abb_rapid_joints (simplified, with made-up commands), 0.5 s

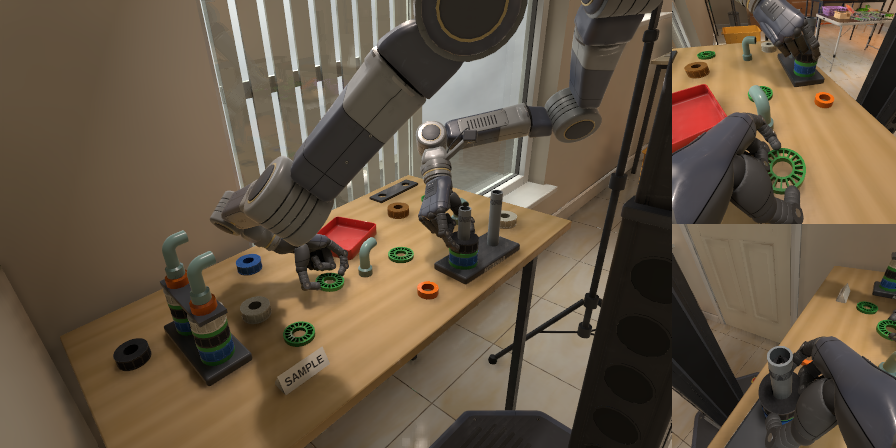R joints 45 32 -96 83 82 -87 -47, 230 -32 74, -59 -12 -80, -17 98 -2, 37, tips 15 13 116, 15 84 120, 6 45 63, -10 43 56, -22 42 51. L joints 41 46 -79 41 91 -97 -81, 367 217 32, -60 1 -80, 2 100 0, 31, tips 16 -16 111, 16 -78 111, 6 -45 62, -10 -42 56, -22 -42 51. Torso joints 657. Base. Camera -208 634 534, 70 -54 -46, -65 -76 -9
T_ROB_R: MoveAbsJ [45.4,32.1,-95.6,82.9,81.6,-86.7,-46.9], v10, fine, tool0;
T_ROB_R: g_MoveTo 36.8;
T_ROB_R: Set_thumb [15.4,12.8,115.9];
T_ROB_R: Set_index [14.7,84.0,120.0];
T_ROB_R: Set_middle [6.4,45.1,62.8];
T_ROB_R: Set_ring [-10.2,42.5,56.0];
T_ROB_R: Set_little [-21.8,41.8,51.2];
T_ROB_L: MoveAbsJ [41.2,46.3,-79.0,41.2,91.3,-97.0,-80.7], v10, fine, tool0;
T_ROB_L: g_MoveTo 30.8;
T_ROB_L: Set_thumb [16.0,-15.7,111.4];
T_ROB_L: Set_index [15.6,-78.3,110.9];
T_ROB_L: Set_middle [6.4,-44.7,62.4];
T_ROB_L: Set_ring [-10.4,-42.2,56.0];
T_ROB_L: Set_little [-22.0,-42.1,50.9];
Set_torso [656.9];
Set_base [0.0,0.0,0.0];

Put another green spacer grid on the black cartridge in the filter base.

T_ROB_R: MoveAbsJ [42.1,38.1,-88.4,90.0,87.2,-90.3,-36.9], v150, fine, tool0;
T_ROB_R: g_MoveTo 42.2;
T_ROB_R: Set_thumb [14.6,7.7,119.6];
T_ROB_R: Set_index [14.7,86.3,120.0];
T_ROB_R: Set_middle [6.4,44.0,73.8];
T_ROB_R: Set_ring [-10.1,40.6,63.9];
T_ROB_R: Set_little [-21.8,40.8,56.8];
T_ROB_L: MoveAbsJ [56.0,44.3,-79.9,73.9,92.2,-100.3,-53.7], v300, fine, tool0;
T_ROB_L: g_MoveTo 15.9;
T_ROB_L: Set_thumb [16.1,-21.8,110.6];
T_ROB_L: Set_index [16.5,-71.5,109.4];
T_ROB_L: Set_middle [6.4,-44.8,62.3];
T_ROB_L: Set_ring [-10.6,-42.4,55.9];
T_ROB_L: Set_little [-21.6,-42.1,50.7];
